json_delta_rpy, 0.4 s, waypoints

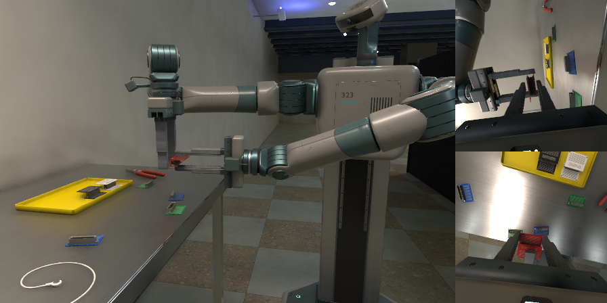R 487 -514 111, -1 0 -100, -98 -18 0, 59. L 479 -481 115, 18 -98 0, 0 0 -100, 30. Camera 1214 -126 274, -94 -29 -17, -29 96 0

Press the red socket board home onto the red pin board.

{"right": {"position": {"x": 0.0, "y": 0.8, "z": 1.2}, "rotation": {"roll": -0.1, "pitch": -0.2, "yaw": 0.0}, "grip": 0.36}, "left": {"position": {"x": -2.8, "y": 15.9, "z": 8.0}, "rotation": {"roll": 0.4, "pitch": 0.3, "yaw": -0.1}}}
